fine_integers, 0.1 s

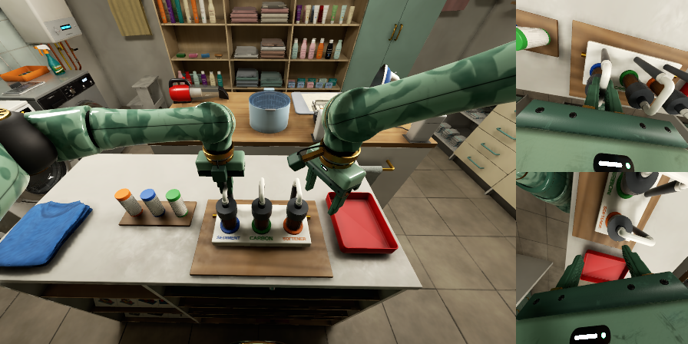R 403 -146 228, 0 0 -100, 87 49 0, 70. L 470 92 175, 0 -1 -100, -1 -100 1, 11. Base. Head 0 45. Camera 125 1 589, 71 0 -71, 1 -100 0
40290,-14580,22796,15885,27090,-61,7005,47021,9158,17513,31364,-163,18,1106,0,0,0,70,7859

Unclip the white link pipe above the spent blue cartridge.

40271,-14591,22798,15885,27089,-60,7005,46980,9155,18361,31355,-164,17,49,-3,-27,-6,52,7864
